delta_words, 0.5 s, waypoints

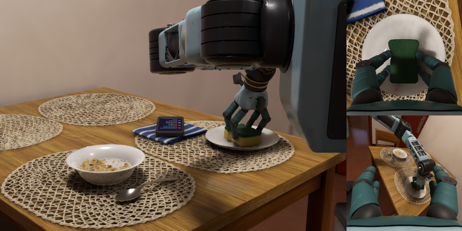R 400 132 1066, -95 31 -8, -20 -36 91, 112, tips 19 -66 131, 19 66 131, -19 66 131, -19 -66 131. L 189 396 1239, -14 95 29, 90 0 43, 45, tips 19 30 131, 19 -32 132, -19 -34 131, -19 34 131. Camera 441, 0 28 96, 100 0 0

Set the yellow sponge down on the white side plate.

R right 0 L near 1 tipaway 0 open 17t500513500i500489500m500491500r500510500
